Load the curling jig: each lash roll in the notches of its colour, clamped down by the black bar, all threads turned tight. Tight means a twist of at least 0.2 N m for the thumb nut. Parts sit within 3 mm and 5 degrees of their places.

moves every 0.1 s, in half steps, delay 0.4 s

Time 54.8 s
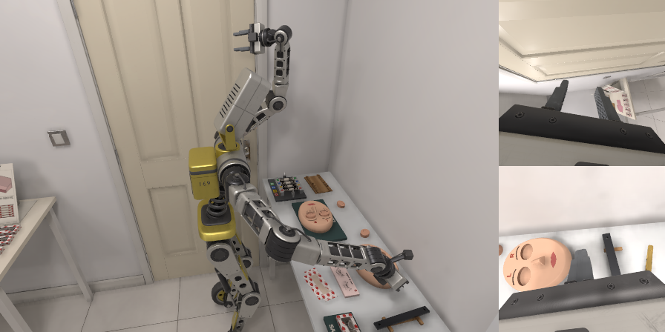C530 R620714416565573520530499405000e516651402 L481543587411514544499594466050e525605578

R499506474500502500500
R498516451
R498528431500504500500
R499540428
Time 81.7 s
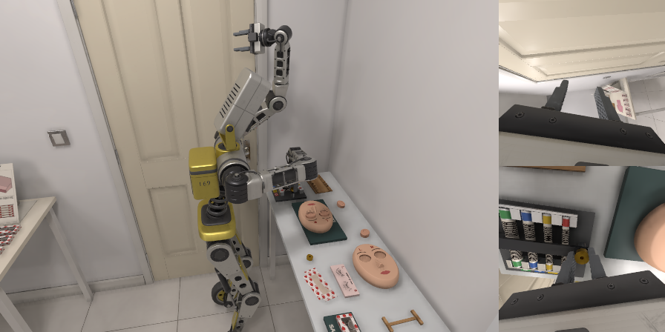C530 R550725571501600500530500405024e550651501 L481543588411515544499594466050e525605578

R497500497500608500500
R497500499498608501500
R497500499500600500500
R497500499500562500500
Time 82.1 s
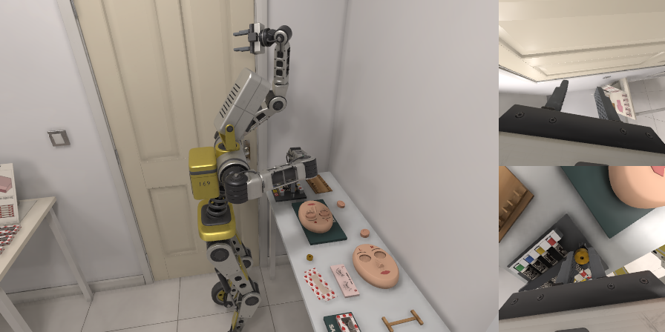C530 R550725570500600500463500407024e549649501 L481543587411515544499594466050e525605578

R499500498500524500500
hold
hold
R500500500500500500510
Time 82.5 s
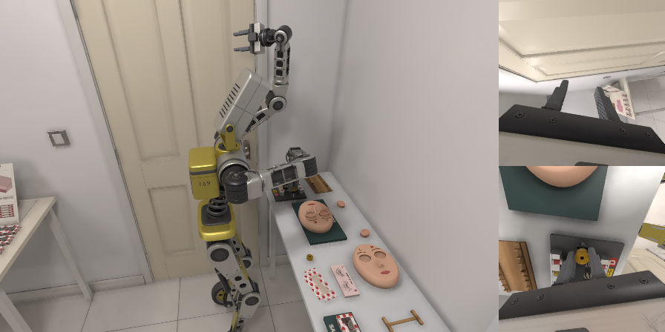C530 R549725570500600500407500464024e549648502 L481543587411515544499594466050e525605578

hold
hold
hold
R500500500500492500500
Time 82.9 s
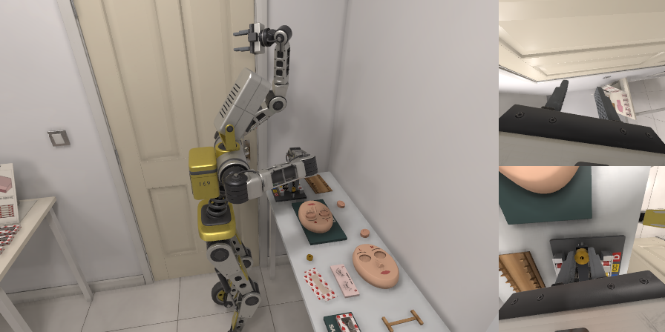C530 R549725570500600500405500469024e549648502 L481543587411515544499594466050e525605578

R500500500500456500500
R500500500500416500500
R500500500500396500500
R500500500500394500500
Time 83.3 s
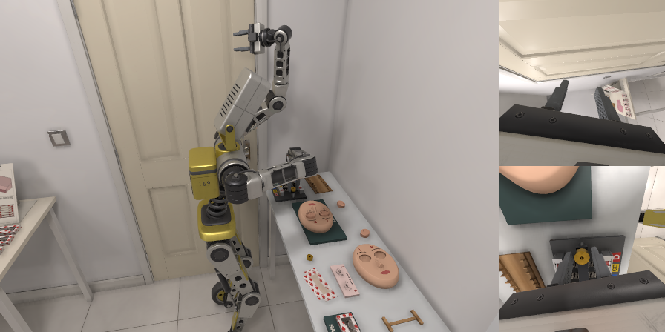C530 R549725570500600500405500468034e549648502 L481543587411515544499594466050e525605578

R500500500500394500500
R500500500500392500500
R500500500500392500500
R500500500500394500500
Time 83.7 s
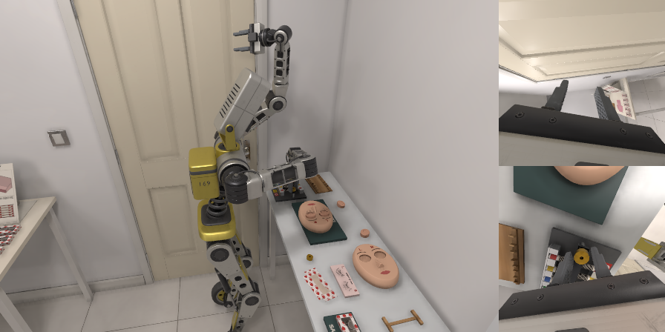C530 R549725570500600500440500420034e550649501 L481543587411515544499594466050e525605578

R500500500500394500500
R500500500500392500500
R498500501500392500500
R500500500500394500500
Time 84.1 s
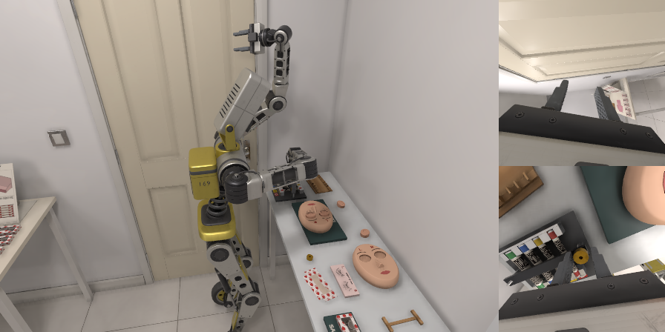C530 R549725570500600500504500400034e550650501 L481543587411515544499594466050e525605578

R500500500500394500500
R500500500500392500500
R500500500500392500500
R500500500500392500500
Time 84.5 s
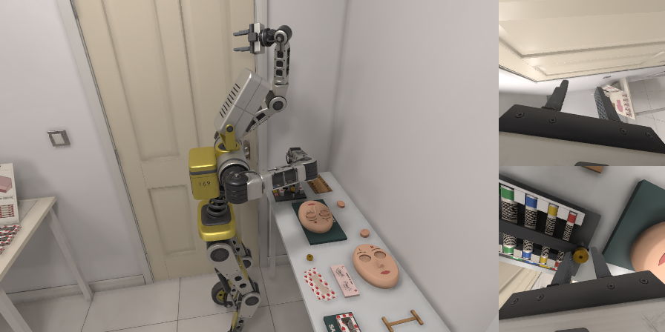C530 R549725570500600500573500432034e550651501 L481543587411515544499594466050e525605578

R500500500500394500500
R500500500500394500500
R500500500500392500500
R500502500500392500500
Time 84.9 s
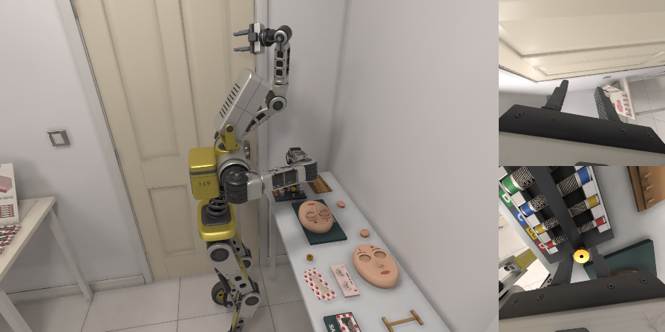C530 R549725570500600500599500514034e550652500 L481543587411515544499594466050e525605578

R500502500500394500500
R500500500500394500500
R500500500498392501500
R500500500498392501500
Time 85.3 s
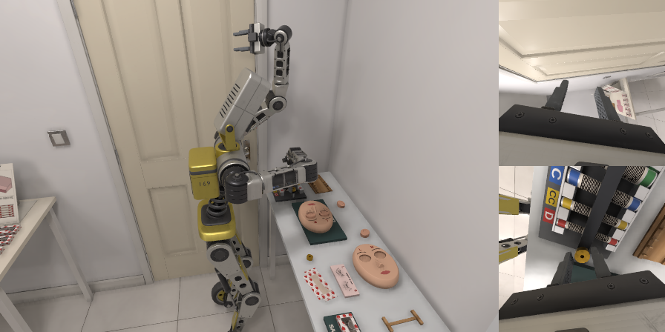C530 R549725570500600500560500580034e550653500 L481543587411515544499594466050e525605578

R500500500500394500500
R500500500500394500500
R500500500500392500500
R500498500501400502500
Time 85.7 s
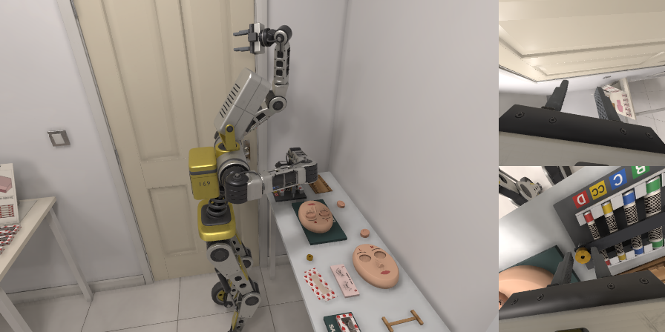C530 R549725570500600500496500600034e550653500 L481543587411515544499594466050e525605578

R500500500500436500500
R500500500500476500500
hold
R500500500500500500492
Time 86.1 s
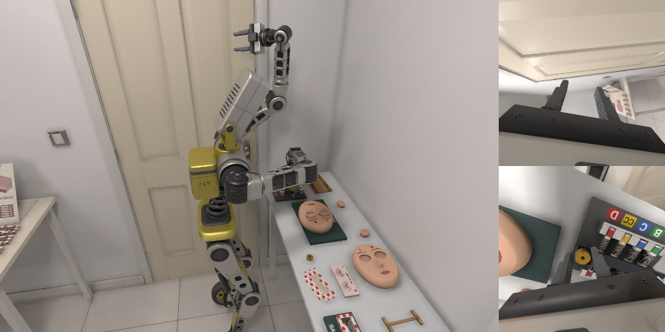C530 R549725570500600500427500568034e550654500 L481543587411515544499594466050e525605578

hold
hold
R500500500500500500492
hold
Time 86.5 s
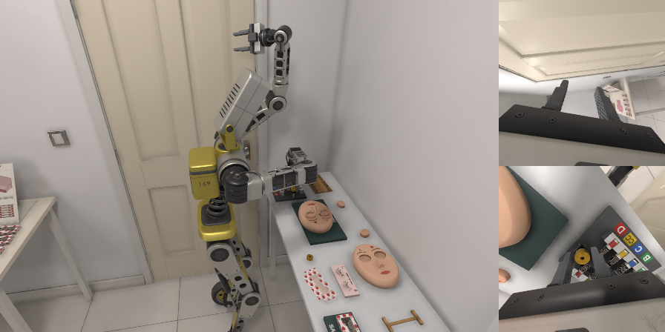C530 R549725570500600500410500544034e550654500 L481543587411515544499594466050e525605578

hold
R502500499500508500500
R502500499500544500492
R502500499500584500500
